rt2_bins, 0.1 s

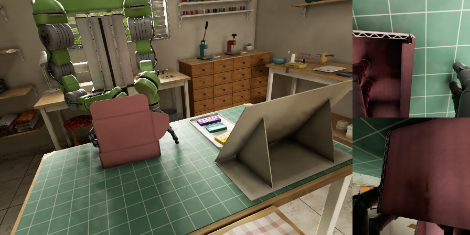R 492 -63 59, 80 -34 -50, 34 94 -8, 7, tips 18 -11 131, 18 12 128, -18 5 130, -18 -5 130. L 488 159 17, 1 3 -100, -3 100 3, 126, tips 18 74 147, 18 -74 146, -18 -74 147, -18 74 146. Base. Camera 1206 88 453, -89 19 -41, 25 96 -9

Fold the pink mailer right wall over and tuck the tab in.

0 128 128 126 128 128 128 255 128 128 128 128 128 128 128 128 128 128 128 128 128 128 128 128 128 128 19 128 128 128 128 128 128 128 128 128 128 128 128 128 128 128
